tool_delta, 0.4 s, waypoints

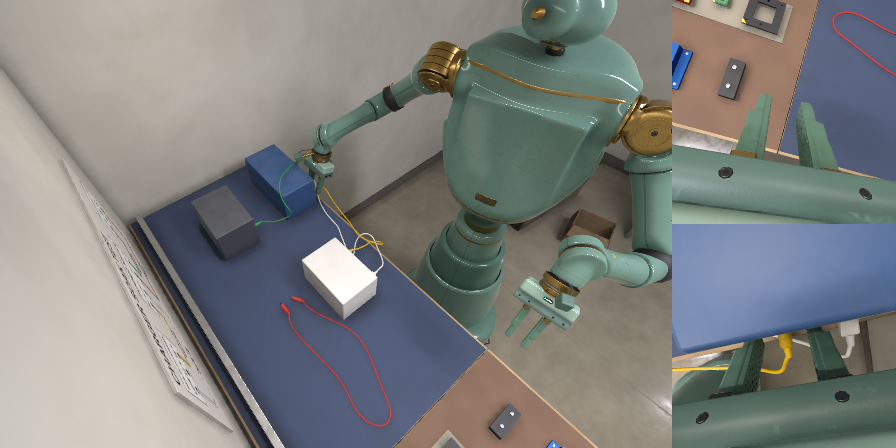R -112 926 935, -24 95 -19, -62 -1 78, 39. L 367 763 300, -46 76 -45, -70 0 71, 24. Base. Camera 1778, -3 77 63, 100 3 0

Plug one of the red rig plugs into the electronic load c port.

R530501374500500500500 L500500500 B500500500
